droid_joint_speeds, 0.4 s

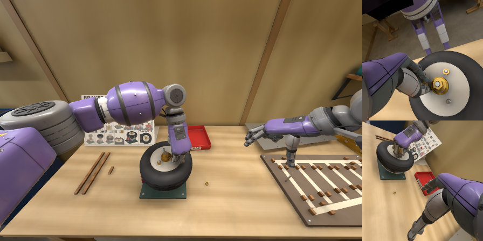R joints 48 64 -2 123 87 -87 -7, 416 -265 1070, 0 0 -100, 70 71 0, 96, tips 15 -12 123, 23 106 124, 6 106 125, -10 40 66. L joints 110 20 -88 83 109 -93 -95, 464 22 995, 24 8 -97, 90 35 25, 4, tips 18 -38 124, 25 -58 125, 6 -56 125, -10 -42 56. Torso joints 455. Base. Head 0 34. Camera 164 0 1359, 83 0 -56, 0 -100 0

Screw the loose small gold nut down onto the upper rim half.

[0.00, 0.00, 0.00, 0.00, 0.00, 0.00, 0.00, 0.00, 0.000, 0.000, 0.000, 0.000, 0.000, 0.000, 0.000, 0.000, 0.000, 0.000, 0.000, 0.000, 0.00, -0.07, 0.00, -0.04, -0.04, -0.18, -0.46, 1.00, 0.000, 0.000, 0.000, 0.000, 0.000, 0.000, 0.000, 0.000, 0.000, 0.000, 0.000, 0.000, 0.000, 0.000, 0.000, 0.000, 0.00, 0.00]
